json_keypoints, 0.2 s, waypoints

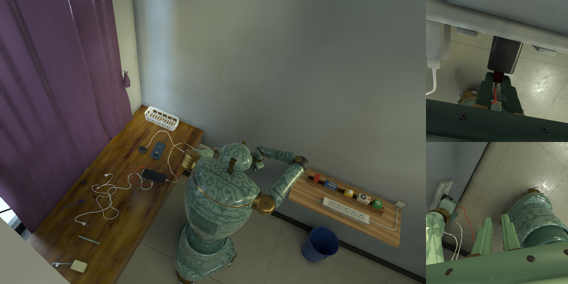R 444 -57 353, 1 -1 -100, -58 -81 0, 16. L 547 134 37, 0 0 -100, 14 -99 0, 14. Base. Camera -771 -238 2120, 56 24 -80, 53 -84 12
{"right": {"points": [443.4, -56.1, 472.8, 454.6, -42.7, 352.7, 433.8, -71.7, 352.8]}, "left": {"points": [546.6, 133.5, 156.6, 549.6, 116.6, 36.6, 544.8, 150.6, 36.6]}, "base": [0.0, 0.0, 0.000]}

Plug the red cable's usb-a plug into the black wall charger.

{"right": {"points": [444.4, -55.6, 472.1, 455.7, -42.3, 352.0, 434.9, -71.4, 352.2]}, "left": {"points": [553.1, 134.3, 158.4, 557.1, 123.9, 38.3, 553.8, 148.6, 38.6]}, "base": [0.1, 0.0, 0.000]}
